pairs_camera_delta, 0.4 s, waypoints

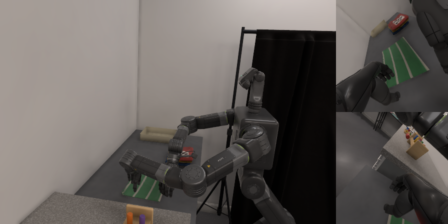R 16 389 1153, -6 96 26, -27 24 -93, 45, tips 15 17 124, 21 77 125, 4 77 125, -13 77 122, -28 80 109. L -159 371 1183, -6 96 26, -6 26 -96, 45, tips 15 -17 124, 21 -77 126, 4 -77 125, -12 -77 122, -28 -79 109. Base. Camera 760, 6 -96 -26

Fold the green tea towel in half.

R: position x=-4 y=+0 z=+4 rotation rx=-0.3 ry=+0.1 rz=-0.3 grip=+1 thumb thumb_x=+0 thumb_y=+0 thumb_z=+0 index index_x=+0 index_y=-1 index_z=+0 middle middle_x=+0 middle_y=+0 middle_z=+0 ring ring_x=+0 ring_y=+0 ring_z=+0 little little_x=+0 little_y=+0 little_z=+0 | L: position x=-4 y=+1 z=+5 rotation rx=-0.3 ry=+0.1 rz=-0.3 grip=+1 thumb thumb_x=+0 thumb_y=+0 thumb_z=+0 index index_x=+0 index_y=+0 index_z=+0 middle middle_x=+0 middle_y=+0 middle_z=+0 ring ring_x=+0 ring_y=+0 ring_z=+0 little little_x=+0 little_y=+0 little_z=+0 | base forward=+62 left=-39 turn_left=+0.0
